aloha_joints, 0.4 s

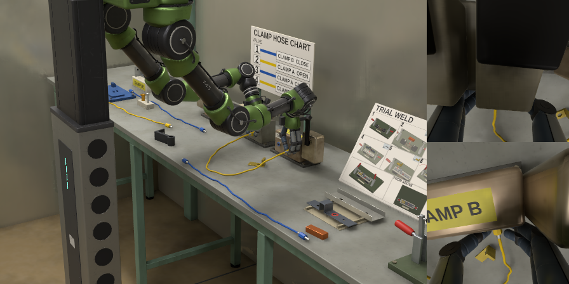R joints -9 33 65 39 -88 105, 658 -58 60, -1 1 -100, -7 -100 0, 18, tips 0 -19 144, 12 16 146, -12 17 146. L joints 3 31 67 40 -97 94, 656 180 58, 0 0 -100, 2 -100 0, 19, tips 0 19 144, 12 -17 146, -12 -18 147. Torso joints 680. Base. Camera -812 -1973 976, 48 81 -35, 86 -51 0
[0.053, 0.545, 1.172, 0.706, -1.701, 1.636, 0.15, 0.000, 0.019, 0.144, 0.012, -0.017, 0.146, -0.012, -0.018, 0.147, -0.158, 0.570, 1.136, 0.684, -1.535, 1.836, 0.15, 0.000, -0.019, 0.144, 0.012, 0.016, 0.146, -0.012, 0.017, 0.146, 0.680, 0.000, 0.000, 0.000]

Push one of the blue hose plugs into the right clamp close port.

[0.081, 0.405, 1.482, 0.733, -1.653, 1.825, 0.23, 0.000, 0.024, 0.145, 0.012, -0.023, 0.146, -0.012, -0.023, 0.147, -0.123, 0.417, 1.488, 0.668, -1.550, 2.011, 0.23, 0.000, -0.023, 0.145, 0.012, 0.023, 0.147, -0.012, 0.022, 0.146, 0.680, -0.001, 0.000, 0.000]
